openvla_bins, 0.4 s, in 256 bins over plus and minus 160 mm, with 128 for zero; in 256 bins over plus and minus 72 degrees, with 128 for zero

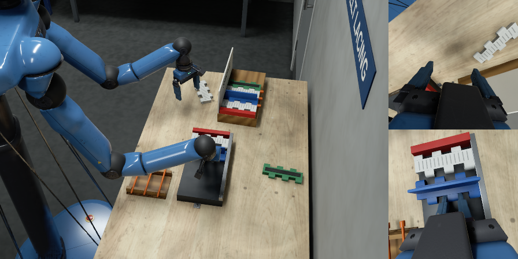R 56 109 1703, 9 23 97, 98 12 -12, 24. L -28 -164 1903, 9 73 68, 74 -50 45, 94. Base. Camera 2150, -1 -73 -68

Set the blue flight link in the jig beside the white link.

133 123 137 128 128 128 38 128 128 128 128 128 128 255 128 128 128
